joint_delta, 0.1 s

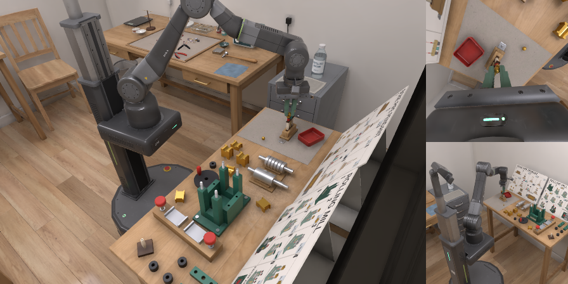R joints -21 50 59 0 71 84, 663 159 118, 0 0 -100, -90 -45 0, 12. Torso joints 413. Base. Camera 900 -751 753, -42 64 -64, 87 49 -7

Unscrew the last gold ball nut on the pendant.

R500501498499503235488 B500500500
